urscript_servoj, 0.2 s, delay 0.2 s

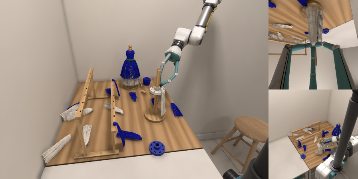R joints 72 106 -126 125 48 7 -49, 391 -418 193, 67 42 -61, -17 89 43, 6, tips 0 -11 199, 10 5 199, -5 2 198. Torso joints 532. Base. Camera 765 137 518, -34 -80 -49, -92 39 1
servoj([1.2585, 1.8544, -2.1989, 2.1735, 0.8393, 0.1279, -0.8579])
rq_move(246)
set_thumb([0.000, -0.011, 0.199])
set_index([0.010, 0.005, 0.199])
set_middle([-0.005, 0.002, 0.198])
set_torso([0.532])
set_base([0.000, 0.000, 0.0000])

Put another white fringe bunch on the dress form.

servoj([1.2726, 1.8376, -2.2236, 2.1597, 0.8605, 0.1399, -0.8705])
rq_move(255)
set_thumb([0.000, -0.004, 0.197])
set_index([0.002, -0.005, 0.195])
set_middle([-0.003, 0.000, 0.197])
set_base([0.000, 0.000, 0.0002])
